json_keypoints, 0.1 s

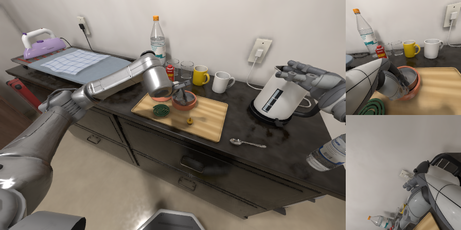R 515 -276 282, 65 76 4, 75 -63 -20, 104, tips 9 -10 133, 25 112 135, 7 113 135, -11 113 131. L 608 9 54, 8 -41 -91, -99 -12 -3, 0, tips 17 -43 134, 26 -57 136, 6 -58 135, -11 -46 60. Camera 134 7 462, 68 8 -73, 11 -99 0
{"right": {"points": [437.4, -367.6, 277.2, 468.3, -237.2, 294.1, 561.4, -314.8, 269.2], "thumb": [8.8, -9.9, 133.1], "index": [24.9, 112.2, 134.9], "middle": [6.5, 112.7, 135.4], "ring": [-11.4, 113.1, 131.4]}, "left": {"points": [598.0, 58.0, 162.5, 597.8, 7.5, 53.2, 617.7, 9.9, 53.9], "thumb": [17.3, -43.1, 133.7], "index": [25.5, -57.5, 135.6], "middle": [6.4, -57.7, 134.9], "ring": [-10.9, -46.5, 59.9]}}

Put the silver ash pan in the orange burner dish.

{"right": {"points": [437.4, -367.3, 277.4, 468.2, -237.0, 294.1, 561.4, -314.6, 269.4]}, "left": {"points": [597.7, 58.0, 162.3, 597.7, 7.6, 52.9, 617.5, 10.0, 53.6], "thumb": [17.3, -41.9, 133.8], "index": [25.7, -59.0, 135.6], "middle": [6.5, -59.1, 135.0], "ring": [-10.9, -46.0, 60.1]}}
